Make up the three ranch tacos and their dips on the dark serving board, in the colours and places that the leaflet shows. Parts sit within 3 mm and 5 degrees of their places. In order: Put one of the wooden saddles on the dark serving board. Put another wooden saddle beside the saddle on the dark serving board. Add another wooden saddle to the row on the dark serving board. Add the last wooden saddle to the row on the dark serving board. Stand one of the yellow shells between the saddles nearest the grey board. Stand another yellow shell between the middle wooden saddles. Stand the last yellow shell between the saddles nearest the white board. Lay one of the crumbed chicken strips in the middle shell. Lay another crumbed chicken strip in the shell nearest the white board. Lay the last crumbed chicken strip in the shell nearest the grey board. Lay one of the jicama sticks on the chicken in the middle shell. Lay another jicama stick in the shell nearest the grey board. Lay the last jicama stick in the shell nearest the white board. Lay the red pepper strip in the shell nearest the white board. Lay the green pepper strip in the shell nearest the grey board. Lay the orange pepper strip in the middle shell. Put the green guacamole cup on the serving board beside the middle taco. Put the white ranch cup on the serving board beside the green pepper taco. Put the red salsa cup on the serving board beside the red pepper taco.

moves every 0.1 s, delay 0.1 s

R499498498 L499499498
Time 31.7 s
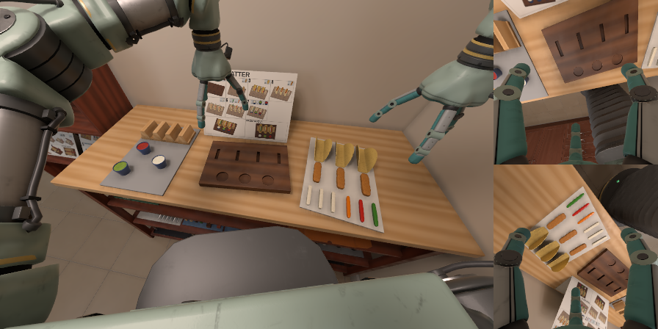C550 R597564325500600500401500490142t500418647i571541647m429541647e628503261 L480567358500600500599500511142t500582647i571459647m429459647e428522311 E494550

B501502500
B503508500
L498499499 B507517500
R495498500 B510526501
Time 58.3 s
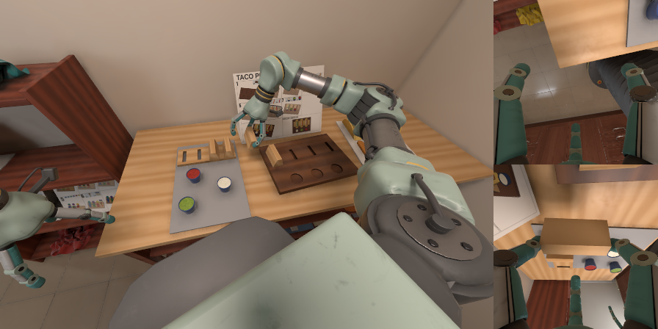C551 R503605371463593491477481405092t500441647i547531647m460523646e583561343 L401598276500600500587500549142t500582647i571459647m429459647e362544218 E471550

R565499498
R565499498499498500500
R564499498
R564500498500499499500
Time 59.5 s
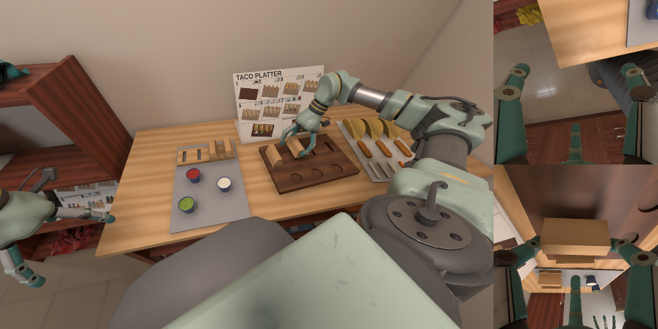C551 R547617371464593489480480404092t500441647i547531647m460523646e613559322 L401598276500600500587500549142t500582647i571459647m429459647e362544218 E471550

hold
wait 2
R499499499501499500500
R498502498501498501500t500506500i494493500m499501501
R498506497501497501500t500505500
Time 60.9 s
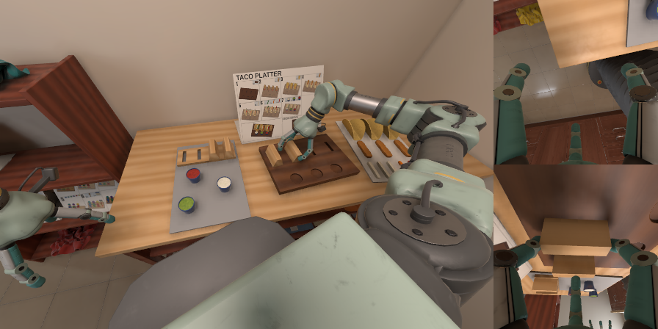C550 R546623371463592488484481403094t500441646i547531647m458524647e612561323 L401598276500600500587500549142t500582647i571459647m429459647e362544218 E471550

hold
Rt500503500i497495500
Rt500501500i499499500
Rt500499500i501500500
R499498499t500498500i502501500m498501500
R500497499t500496500i503501500m496502500
R500496499t500496500i504502500m494503500
R500494498t500494500i509502500m487508500
R500488498t500498500i506500500
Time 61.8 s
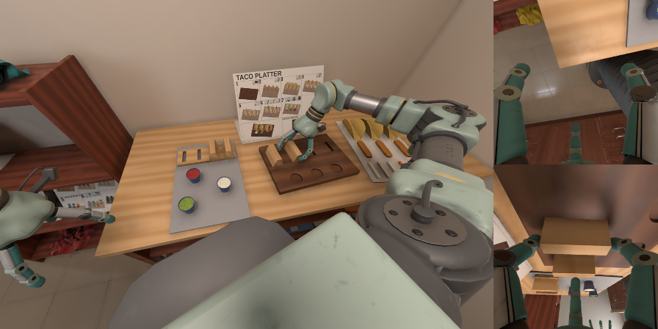C551 R546623371463592488484481403103t500436646i551533647m454526647e612561323 L401598276500600500587500549142t500582647i571459647m429459647e362544218 E471550

R499478499t500502500i502498500m495504500
R497463501500501500500
R494450503
R489442508500501499500i499499500
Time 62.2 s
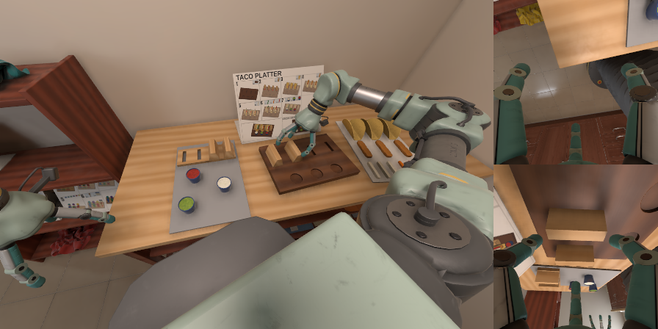C551 R546614371463592489484481403111t500437646i555532647m446532647e612559323 L401598276500600500587500549142t500582647i571459647m429459647e361544218 E471550

R481442514500501499500
R470453523500502500500
R460467530500502500500
R452482535500502500500
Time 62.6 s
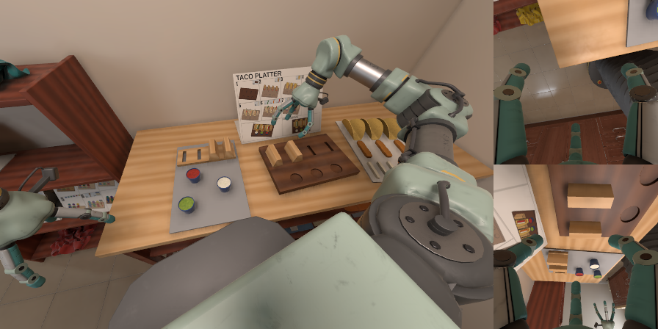C550 R538595378463592489482481403110t500437646i554532646m446532647e606555329 L401598276500600500587500549142t500582647i571459647m429459647e361544218 E471550

R448492537
R446497535500502500500
R445498533
R442499528501502500500
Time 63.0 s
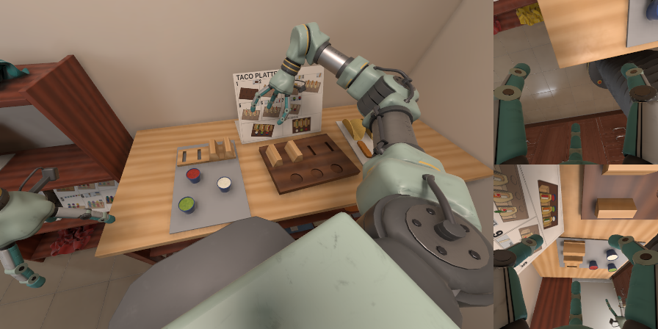C551 R519592391463592489480480404110t500437646i554532646m446532647e586554342 L401598276500600500587500549142t500582647i571459647m429459647e362544218 E471550

R440499522501502499500
R438499513501502499500
R437499503501502500500
R438499491501502500500
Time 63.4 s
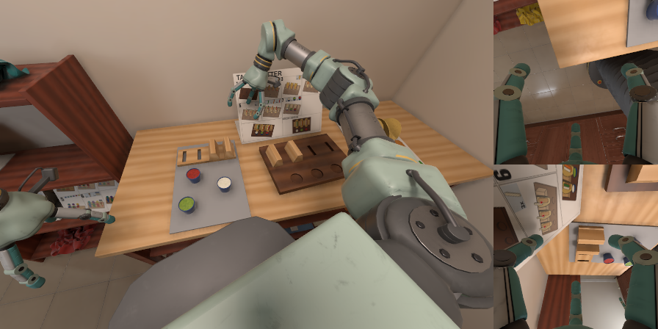C551 R497592399464593490478481404110t500437646i554532646m446532647e563552349 L402598276500600500587500549142t500582647i571459647m429459647e362544218 E471550

R440499480501502500500
R444498469501502500500
R448499462501502500500
R452503457500502500500
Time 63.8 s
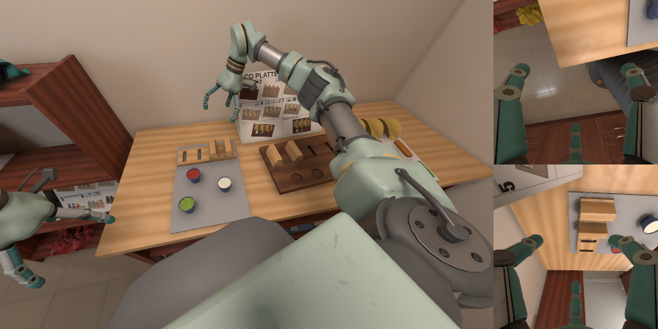C551 R475592391464593491475482405110t500437646i554532646m446532647e549552350 L402598276500600500587500549142t500582647i571459647m429459647e362543218 E471550

R457512457500502500500
R468528464500502501500
R479543475500502501500
R490549486
